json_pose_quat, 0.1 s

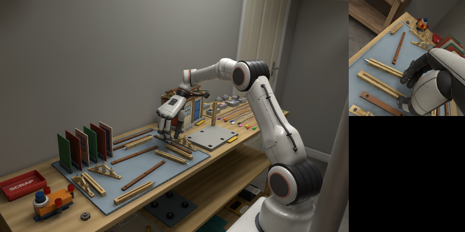R 640 -98 76, -1 1 -100, 2 100 1, 30, tips 21 41 176, 34 92 178, 9 92 178, -14 57 94, -30 55 84. Base. Camera -113 726 616, 63 -69 -36, -73 -68 4
{"arm": {"position": [0.640, -0.098, 0.076], "rotation": [0.004, -0.008, -1.000, -0.006], "gripper": 0.030, "thumb": [0.021, 0.041, 0.176], "index": [0.034, 0.092, 0.178], "middle": [0.009, 0.092, 0.178], "ring": [-0.014, 0.057, 0.094], "little": [-0.030, 0.055, 0.084]}, "base": [0.000, 0.000, 0.000]}

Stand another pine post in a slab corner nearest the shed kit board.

{"arm": {"position": [0.644, -0.093, 0.059], "rotation": [0.001, -0.003, -1.000, 0.001]}}
